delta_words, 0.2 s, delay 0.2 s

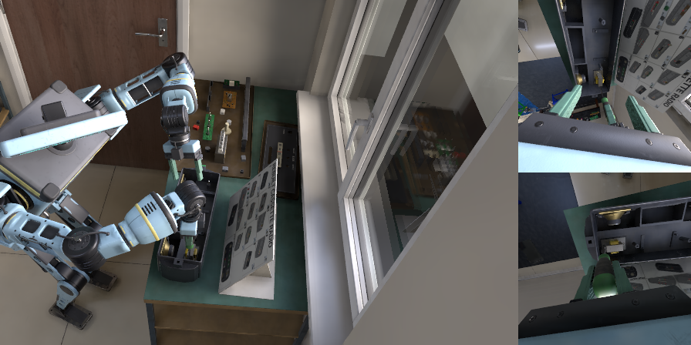R -62 1244 802, 1 100 0, -1 0 100, 29. L -88 1173 993, 24 88 -42, 90 -36 -24, 80. Base. Camera 1461, 10 75 66, 99 -13 0

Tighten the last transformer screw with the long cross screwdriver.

R right 1 down 4 cw 40 tipright 1 close 29 L right 0 B500500500
